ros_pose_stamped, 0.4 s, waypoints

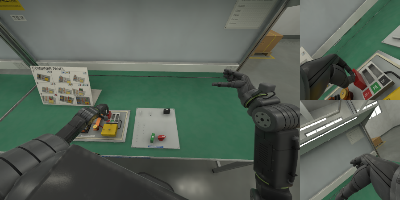R 537 -109 1282, 42 87 -25, 91 -41 9, 81, tips 13 -10 103, 18 89 104, 3 90 105, -11 90 102, -24 88 86. L 382 440 939, 14 4 -99, -94 -31 -14, 0, tips 13 -34 102, 15 -43 103, 5 -36 60, -8 -34 54, -18 -33 49. Base. Camera 122 28 1549, 59 23 -77, 37 -93 0
right_pose: {position: {x: 0.5373, y: -0.1090, z: 1.2819}, orientation: {x: -0.650, y: -0.453, z: -0.533, w: 0.298}}
right_gripper: {position: 0.0806}
right_thumb: {thumb_x: 0.0125, thumb_y: -0.0104, thumb_z: 0.1033}
right_index: {index_x: 0.0178, index_y: 0.0890, index_z: 0.1043}
right_middle: {middle_x: 0.0033, middle_y: 0.0896, middle_z: 0.1053}
right_ring: {ring_x: -0.0105, ring_y: 0.0899, ring_z: 0.1022}
right_little: {little_x: -0.0236, little_y: 0.0878, little_z: 0.0858}
left_pose: {position: {x: 0.3818, y: 0.4395, z: 0.9386}, orientation: {x: -0.809, y: 0.584, z: -0.043, w: 0.057}}
left_gripper: {position: 0.0000}
left_thumb: {thumb_x: 0.0134, thumb_y: -0.0339, thumb_z: 0.1017}
left_index: {index_x: 0.0146, index_y: -0.0433, index_z: 0.1027}
left_middle: {middle_x: 0.0053, middle_y: -0.0365, middle_z: 0.0601}
left_ring: {ring_x: -0.0082, ring_y: -0.0338, ring_z: 0.0536}
left_little: {little_x: -0.0181, little_y: -0.0329, little_z: 0.0485}
base: {forward: 0.0000, left: 0.0000, turn_left: 0.000}

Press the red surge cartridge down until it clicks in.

right_pose: {position: {x: 0.5372, y: -0.1094, z: 1.2819}, orientation: {x: -0.650, y: -0.453, z: -0.533, w: 0.298}}
left_pose: {position: {x: 0.3820, y: 0.4391, z: 0.9255}, orientation: {x: -0.809, y: 0.584, z: -0.041, w: 0.056}}
left_gripper: {position: 0.0098}
left_thumb: {thumb_x: 0.0123, thumb_y: -0.0215, thumb_z: 0.1059}
left_index: {index_x: 0.0124, index_y: -0.0524, index_z: 0.1051}
left_middle: {middle_x: 0.0053, middle_y: -0.0369, middle_z: 0.0624}
left_ring: {ring_x: -0.0082, ring_y: -0.0335, ring_z: 0.0559}
left_little: {little_x: -0.0179, little_y: -0.0329, little_z: 0.0503}
base: {forward: -0.0002, left: 0.0000, turn_left: 0.000}
